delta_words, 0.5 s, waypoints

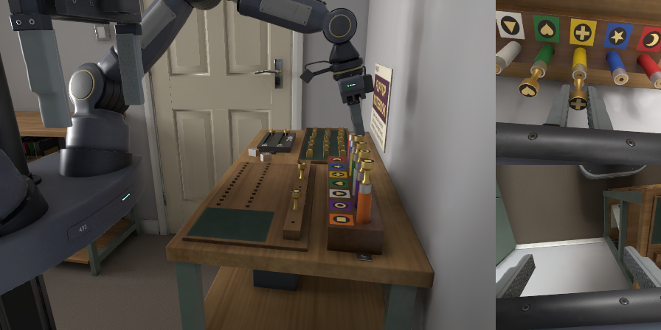R -142 44 338, 0 100 0, 22 0 98, 110. L 243 180 768, 24 97 -5, 21 0 98, 19. Base. Camera 1136, -1 32 95, 100 3 0

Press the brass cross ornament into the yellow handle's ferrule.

R left 1 L left 3 down 21 tipaway 0 close 9
